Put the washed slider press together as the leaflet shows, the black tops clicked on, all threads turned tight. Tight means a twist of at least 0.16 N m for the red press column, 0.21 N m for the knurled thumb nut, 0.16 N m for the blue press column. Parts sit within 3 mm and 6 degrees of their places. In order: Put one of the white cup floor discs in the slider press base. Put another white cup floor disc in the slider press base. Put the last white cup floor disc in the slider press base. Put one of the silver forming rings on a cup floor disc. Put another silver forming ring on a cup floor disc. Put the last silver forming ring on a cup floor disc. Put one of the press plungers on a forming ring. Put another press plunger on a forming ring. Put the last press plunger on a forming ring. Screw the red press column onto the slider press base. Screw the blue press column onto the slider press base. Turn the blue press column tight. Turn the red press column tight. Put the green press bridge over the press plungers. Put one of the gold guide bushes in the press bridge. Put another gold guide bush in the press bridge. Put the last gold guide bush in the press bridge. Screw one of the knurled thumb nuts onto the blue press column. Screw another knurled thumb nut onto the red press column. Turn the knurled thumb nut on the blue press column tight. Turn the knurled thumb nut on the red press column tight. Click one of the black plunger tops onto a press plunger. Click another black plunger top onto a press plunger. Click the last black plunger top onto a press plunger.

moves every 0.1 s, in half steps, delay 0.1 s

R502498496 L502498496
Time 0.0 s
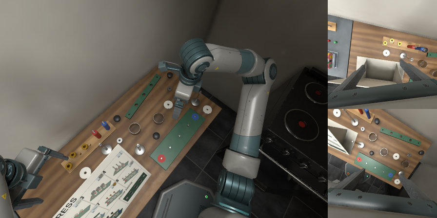C565 R532647328500600500534500594128e604620348 L422653257500600500534500594128e454619185

R502496496 L502496496
R502490496e497492501 L502490496e503494506
R502480496e497482501 L502482496e503484506
R502470496e497472501 L502470496e502474505
R502460496e497462501 L502460496e502464505
R502448496e497452501 L502450496e502454505
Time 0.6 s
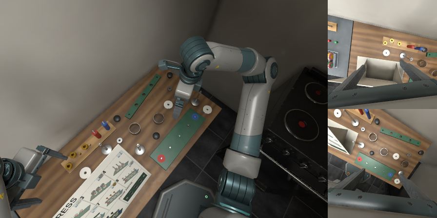C565 R532645328500600500534500594128e604618348 L422651257500600500534500594128e454617185

R501438498e497442501 L504440497e505444507
R501430498e496434498 L502430496e508438511
R502424496e495432497 L502424496e511434513
R502428496e496434498 L502428496e508436511
R502430496e496436500 L502432496e507436508
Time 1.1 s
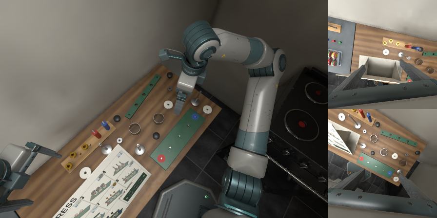C565 R532634328500600500534500594128e604607347 L422640257500600500534500594128e455606185

R502436496e497438501 L502436496e503440506
R502436496e497438501 L502436496e503440506
R502438496e497438501 L503436495e503440506
R502436496e497438501 L503436495e503440506
R500434496e497438501 L503436495e503440506
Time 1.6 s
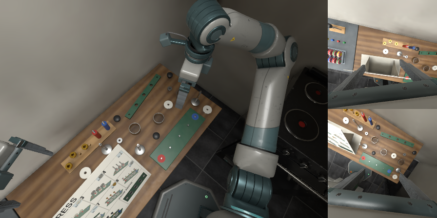C565 R532621328500600500534500594128e604594347 L422627257500600500534500594128e455594185

R500436496e497438501 L502438496e503442506
R502436496e497438501 L502438496e502440508
R501436498e497438501 L502436496e504440509
R501438498e497440501 L502438496e503440506
R502438496e497440501 L504436497e503440506
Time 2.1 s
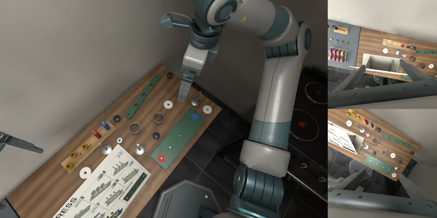C565 R532609328500600500534500594128e604582347 L422615257500600500534500594128e455582185

R502436496e497438501 L504436497e503440506
R502434496e497438501 L503436495e503440506
R502434496e497438501 L503436495e504440509
R502436496e497440501 L503438495e504442509
R502438496e497440501 L502438496e504442509
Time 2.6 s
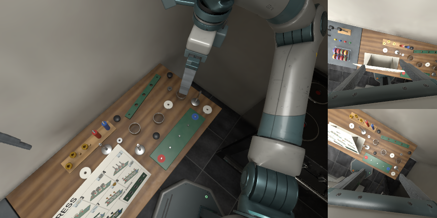C565 R532597328500600500534500594128e604570347 L422603257500600500534500594128e455570185

R502440496e497440501 L502440496e502442508
R502438496e497440501 L502440496e503442506
R502438496e497440501 L503440495e503442506
R502438496e497440501 L503440495e503444506
R502440496e497440501 L503438495e502442508
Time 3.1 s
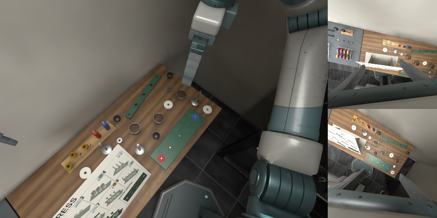C565 R532585328500600500534500594128e604559347 L422592257500600500534500594128e455558185

R502438496e497440501 L502438496e504442509
R502440496e497440501 L502438496e504442509
R502444496e497442501 L502444496e502444505
R500452496e498448504 L505452496e498450504
R501462494e498460504 L503464495e498462504
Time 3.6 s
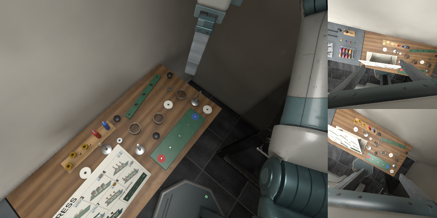C565 R532574328500600500534500594128e604547347 L422580257500600500534500594128e455546185

R501472494e496472503 L503474495e500476504
hold
R502490496
hold
hold
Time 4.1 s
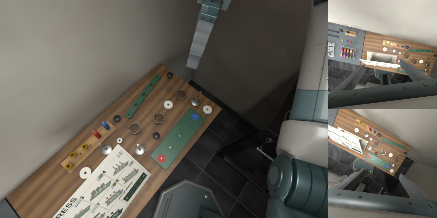C565 R532569328500600500534500594128e604542348 L422576257500600500534500594128e454541184

hold
B500499499
B500493491
B501482476
B501470460
B500460446
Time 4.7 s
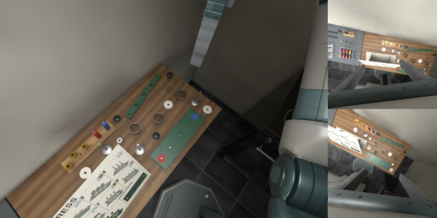C565 R536568330500600500537499593128e609542350 L424575262501600501537499593128e455541191

B499451435
B499446428
B499444425
B499446427
B499450432
